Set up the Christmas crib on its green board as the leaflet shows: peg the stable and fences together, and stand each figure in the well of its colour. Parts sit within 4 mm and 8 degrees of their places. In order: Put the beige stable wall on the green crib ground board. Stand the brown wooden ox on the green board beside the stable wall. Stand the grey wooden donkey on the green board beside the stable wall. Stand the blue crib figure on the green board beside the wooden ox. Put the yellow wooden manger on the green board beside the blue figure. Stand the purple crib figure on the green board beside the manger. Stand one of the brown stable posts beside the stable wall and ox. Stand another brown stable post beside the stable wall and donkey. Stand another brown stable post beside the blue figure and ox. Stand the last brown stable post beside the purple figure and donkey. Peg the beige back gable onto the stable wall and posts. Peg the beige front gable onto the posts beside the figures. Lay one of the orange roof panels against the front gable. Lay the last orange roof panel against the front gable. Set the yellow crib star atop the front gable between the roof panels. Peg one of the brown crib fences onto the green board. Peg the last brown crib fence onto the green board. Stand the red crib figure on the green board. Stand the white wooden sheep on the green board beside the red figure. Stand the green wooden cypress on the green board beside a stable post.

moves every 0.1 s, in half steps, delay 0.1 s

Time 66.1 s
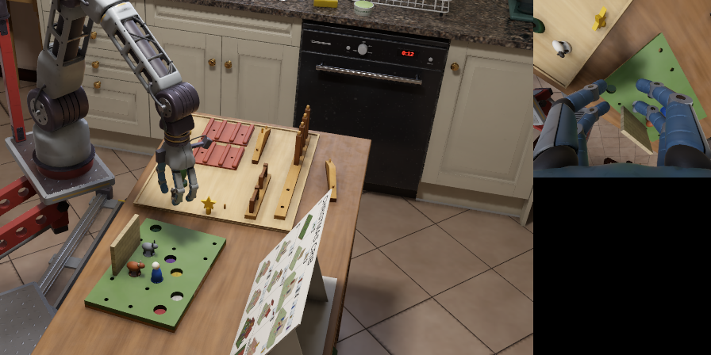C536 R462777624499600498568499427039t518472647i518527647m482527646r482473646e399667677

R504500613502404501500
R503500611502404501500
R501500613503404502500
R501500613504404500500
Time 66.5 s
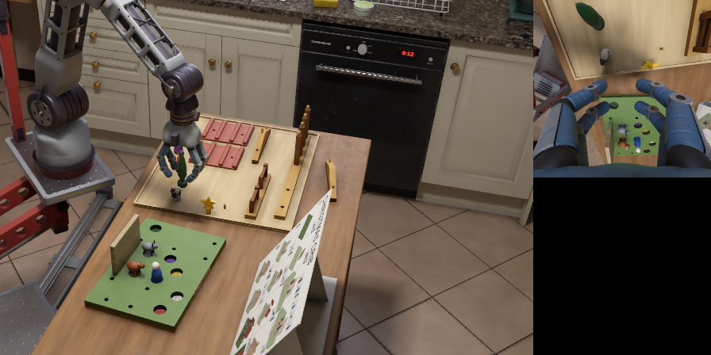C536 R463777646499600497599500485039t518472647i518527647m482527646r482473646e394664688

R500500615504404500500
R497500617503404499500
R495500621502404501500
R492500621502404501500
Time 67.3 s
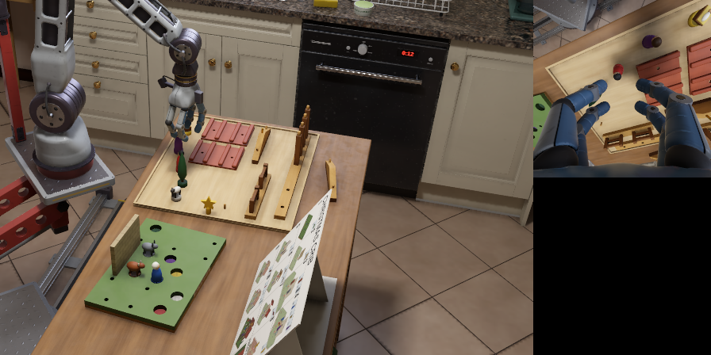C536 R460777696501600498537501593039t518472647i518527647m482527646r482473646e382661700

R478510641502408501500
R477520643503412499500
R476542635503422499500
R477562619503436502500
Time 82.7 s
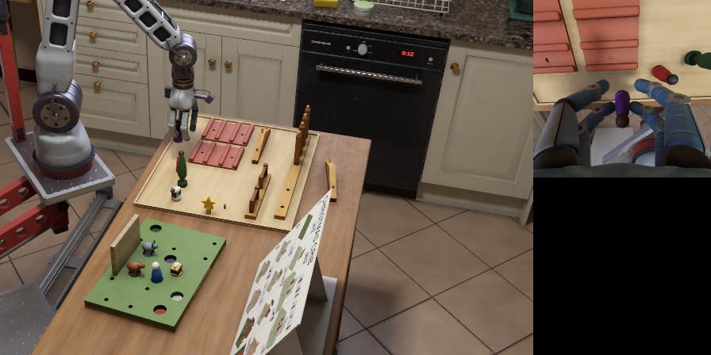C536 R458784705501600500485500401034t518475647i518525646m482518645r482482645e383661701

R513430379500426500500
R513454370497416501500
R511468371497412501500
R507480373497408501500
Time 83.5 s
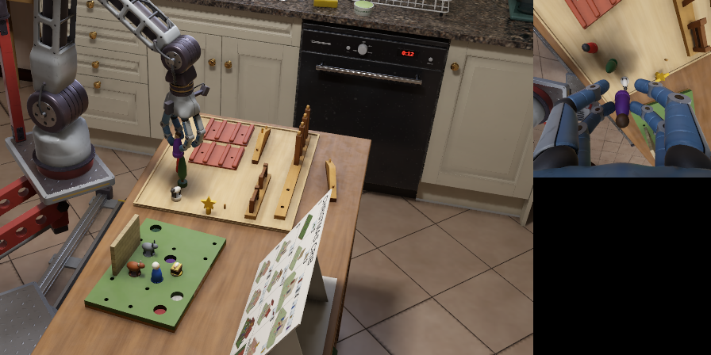C536 R461768657501600500585499447034t518475647i518525646m482518645r482482645e386662693

R498504384497406501500
R493504384500406500500
R493506384497404501500
R492510383497404501500
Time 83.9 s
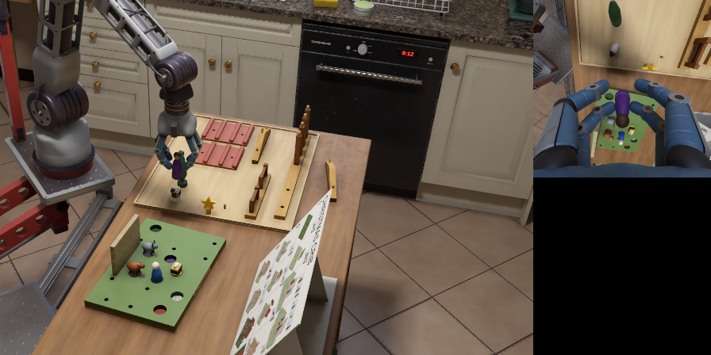C536 R459768633501600500599499510034t518475647i518525646m482518645r482482645e393664683

R491518380497406501500
R489532376500408500500
R487548375498410499500
R489576388498424499500
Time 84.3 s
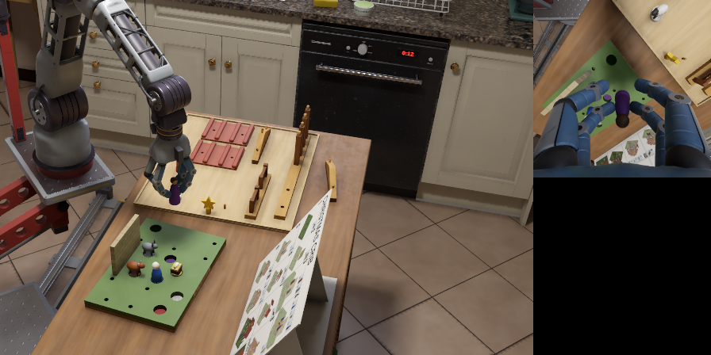C536 R457772609500600500573500568034t518475647i518525646m482518645r482482645e400669669

R491596408497440501500
R496596441497462501500
R497580470497478501500
R500554493
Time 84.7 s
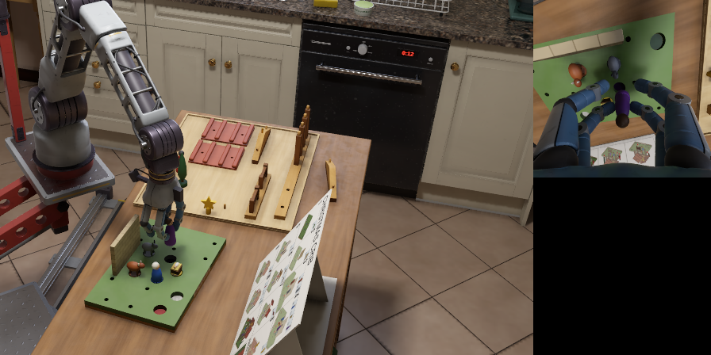C536 R455790592500600500543500590034t518475647i518525646m482518645r482482645e407677655

R501532498
R499512502
hold
hold
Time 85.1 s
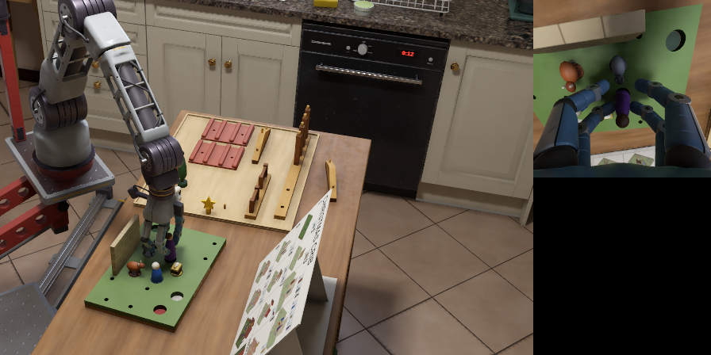C536 R455796592500600499541501591034t518475647i518525646m482518645r482482645e408678654

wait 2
R503502499
hold
R501504498
R500506500
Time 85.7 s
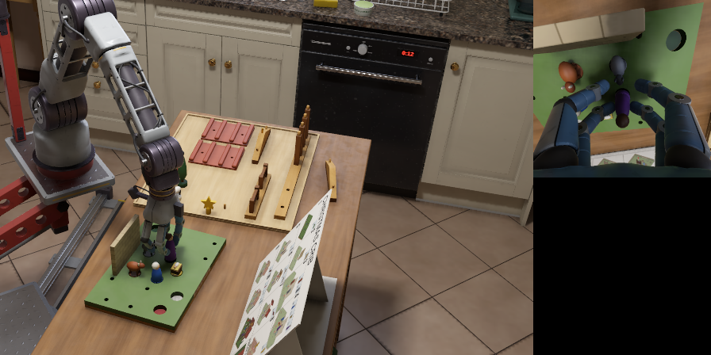C536 R455796592500600499541501591034t518475647i518525646m482518645r482482645e408679653

R500508500
R500508500
R500508500
R500510500
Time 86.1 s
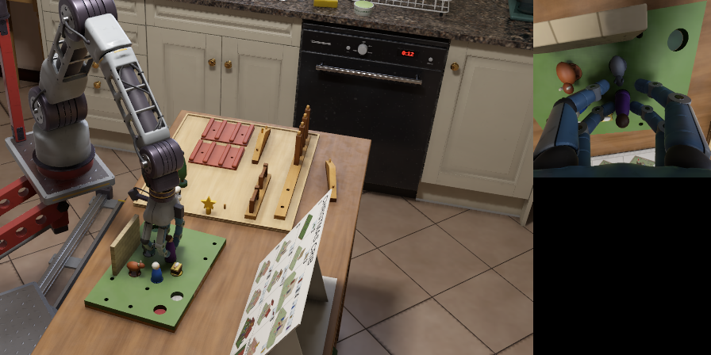C536 R455798592500600499541501591034t518475647i518525646m482518645r482482645e409679653

R500510500
R500510500
R500510500
R500508500
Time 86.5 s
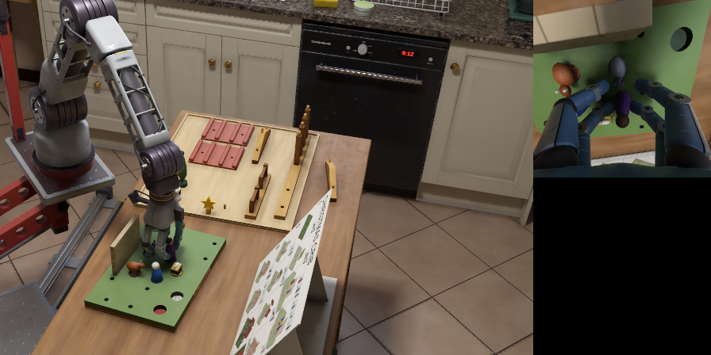C536 R455800592500600499541501591034t518475647i518525646m482518645r482482645e410680652

R500506500
hold
hold
hold
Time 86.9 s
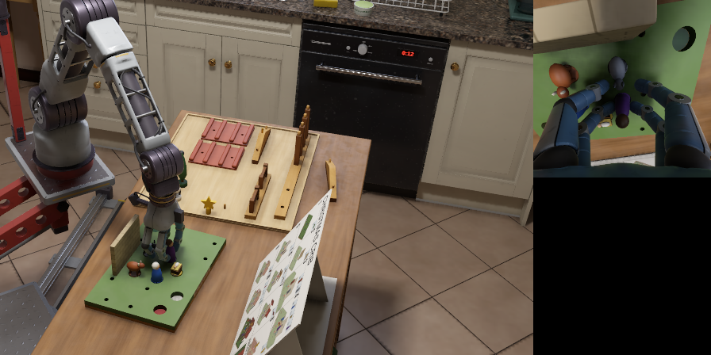C536 R455800592500600499541501591034t518475647i518525646m482518645r482482645e410680652

Rm500497499r500503499
R500498500m500499500r500501500
Rt500499500m500501500r500499500
Ri500501500
Rt500498500i500502500m500501500r500499500
Rt500498500i500503500m500501500r500499500
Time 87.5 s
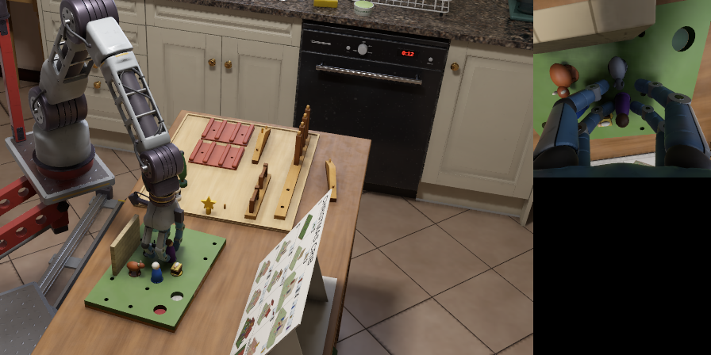C536 R455800592500600499541501591035t518474647i518526646m482519646r482481646e410680652

R500492500t500498500m500502500r500498500
R500480500i500501500
R501454503i500499500m500505500r500495500
R503428507501502498500m500505501r500495501
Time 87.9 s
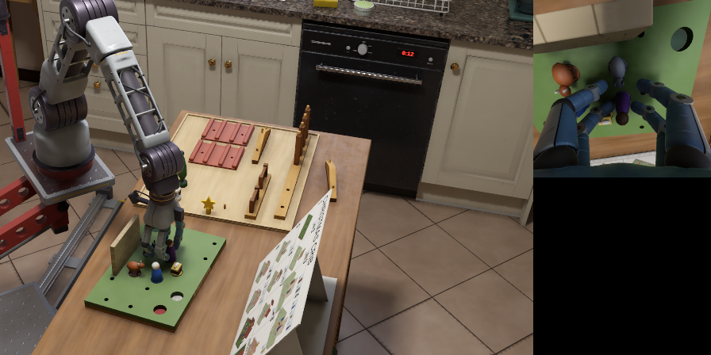C536 R455798592500600499541501591040t518472647i518528646m482521646r482479646e408679653

R519404526501506498500t500501500m500505501r500495501
R538398549502512501500
R559412576501520503500
R571436592500528500500
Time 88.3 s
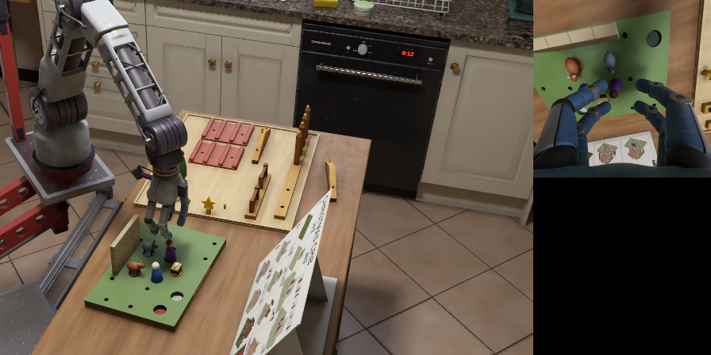C536 R460779599500600499546501589038t518473647i518527646m482526646r482474647e405673664

R578462606500532500500
R581476610500536500500
R584490612503540499500
R584494612503544499500
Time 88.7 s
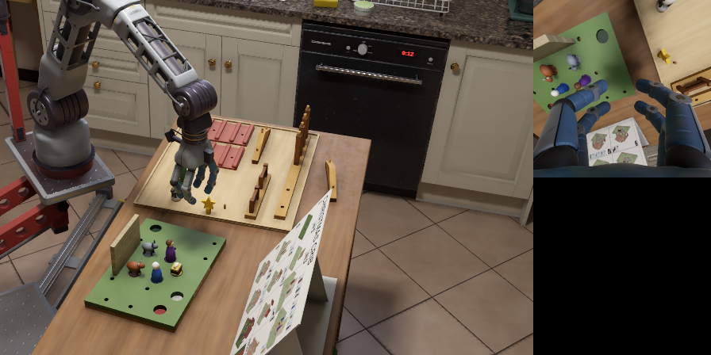C536 R476771620500600499566501575038t518473647i518527646m482526646r482474647e409671674

R585500610501546498500
R585500610500546500500
R584502612501548498500
R584502612501548498500
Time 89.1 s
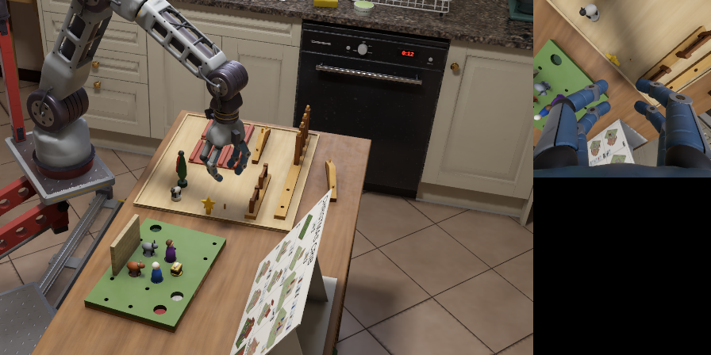C536 R494771642500600499586501551038t518473647i518527646m482526646r482474647e416672681

R584500612501548498500
R584500612503548499500
R584500612503546499500
R584500612501544498500
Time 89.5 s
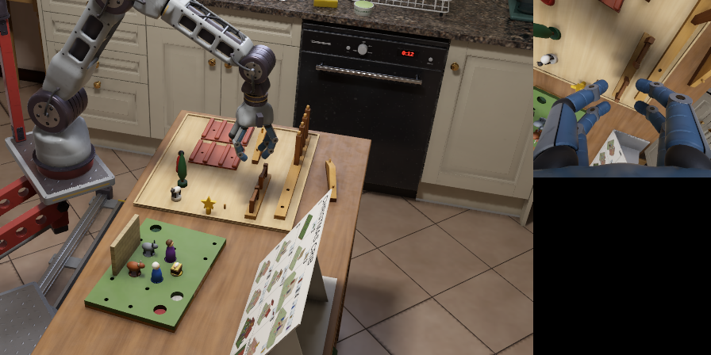C536 R511771665500600499598500520038t518473647i518527646m482526646r482474647e426677688

R584500612500540500500
R582500611500536500500
R582502608501532498500
R578504603501528498500
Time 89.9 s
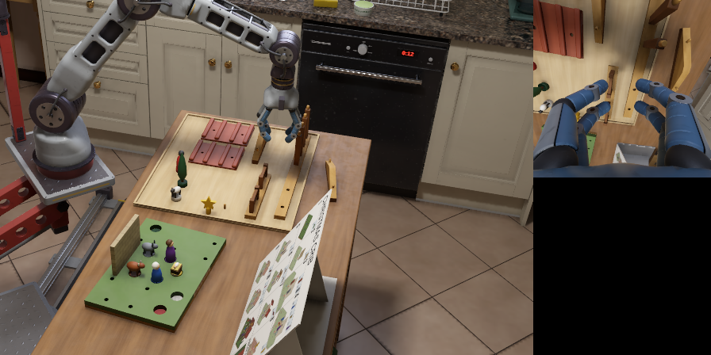C536 R528771687500600499600500493038t518473647i518527646m482526646r482474647e439685696

R562508582501520498500
R544512559501512498500
R524512531501506498500
R514514516
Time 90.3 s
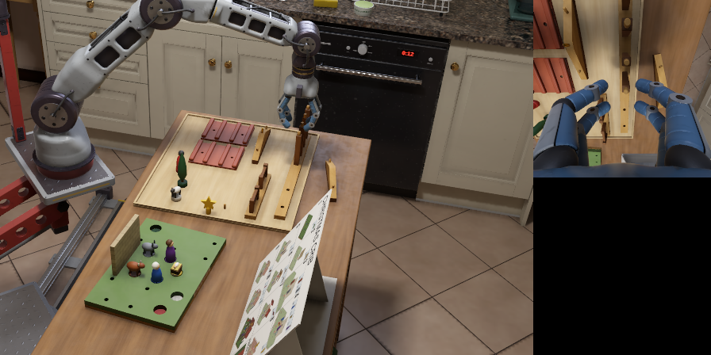C536 R540772702501600499598499480038t518473647i518527646m482526646r482474647e447692702

hold
R502504501
hold
hold
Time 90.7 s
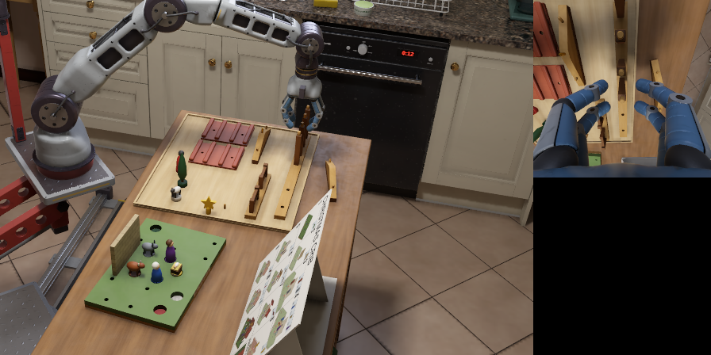C536 R541774703501600500598499480038t518473647i518527646m482526646r482474647e448693702

hold
R498512499t500504500i500497500m500497500r500504500
R498526499500502500500t500506500i500496500m500495500r500505500
R500540500i500496500r500505500
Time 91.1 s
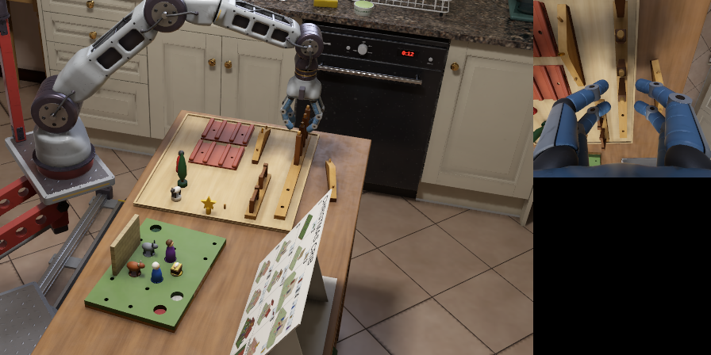C536 R541776703501600500598499479033t518476647i518525646m482524647r482476647e448693702

R500544500t500502500i500499500m500499500r500502500
R500536500t500507498i500491498m500491498r500509498
R500524500t500500499i500498500m500499500r500501500
Rt500499500
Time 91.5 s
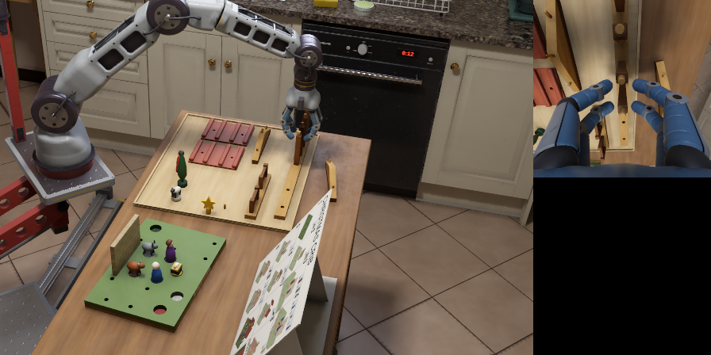C536 R541784703501600500598499479021t518482646i518519645m482518646r482482646e450694702

Rt500497501
hold
hold
Rm500494501r500506501
Rm500489497r500511497
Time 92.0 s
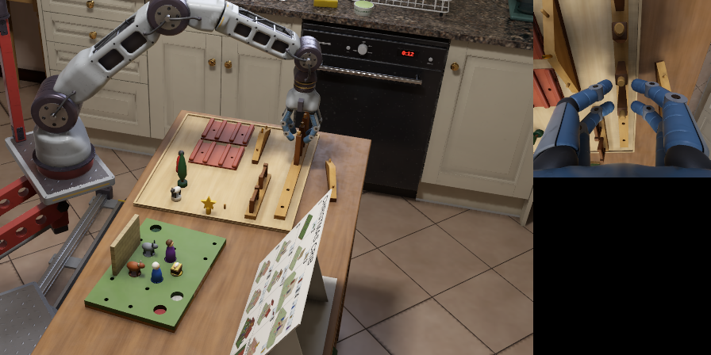C536 R541784703501600500598499479026t518479647i518521646m482520647r482480647e450695702

Rm500489496r500512496
Rm500488495r500512495
Rm500488495r500512495
Rr500512495
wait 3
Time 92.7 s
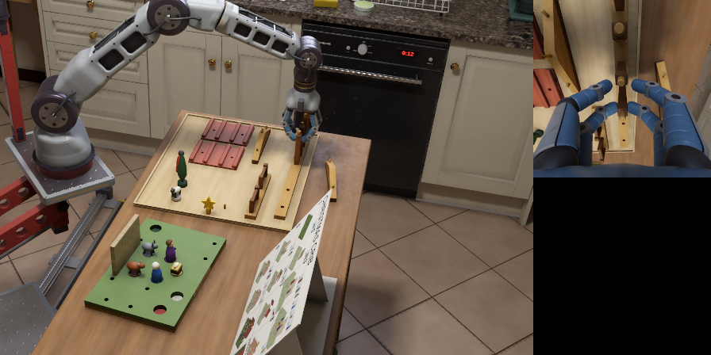C536 R541784703501600500598499479026t518479647i518521646m482513645r482487645e450695702

R500490500
R500476500
R499444497500502500500
R495416492500506500500
R483390478500512500500
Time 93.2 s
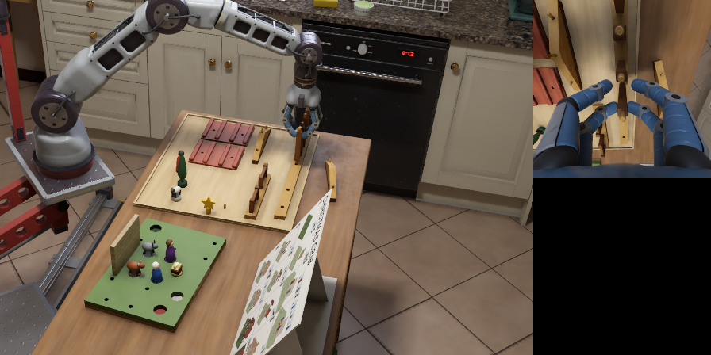C536 R541777703501600500598499478026t518479647i518521646m482513645r482487645e447692702

R467380461499520502500
R449384438499530502500
R434402420500538500500
R422424406500548500500
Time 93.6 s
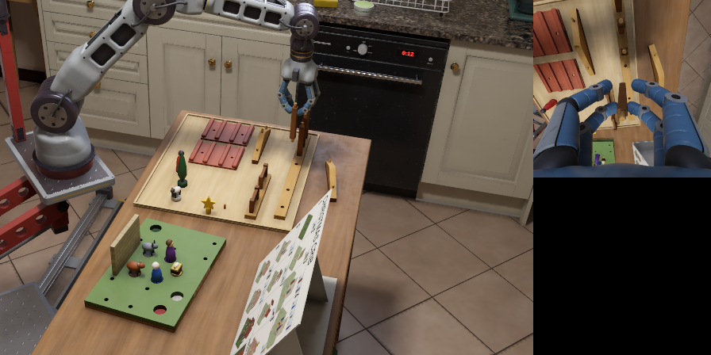C536 R533754694501600499593499462026t518479647i518521646m482513645r482487645e436682697

R414442399500556500500
R410460394501562503500
R408470390499566502500
R409480388499572502500
